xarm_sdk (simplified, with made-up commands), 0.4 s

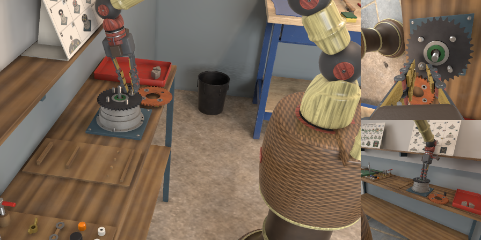R 660 -46 132, -24 1 -97, 97 0 -24, 25. Base. Camera 373 1166 800, 7 -84 -54, -99 -12 6
arm.set_servo_cartesian([660.3, -46.1, 131.7, -166.0, -0.3, 89.7])
arm.set_gripper_position(163)
base.move(0.0, 0.0, 0.0)

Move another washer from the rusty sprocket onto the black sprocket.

arm.set_servo_cartesian([659.3, -47.8, 139.4, -165.7, -0.5, 89.2])
arm.set_gripper_position(233)
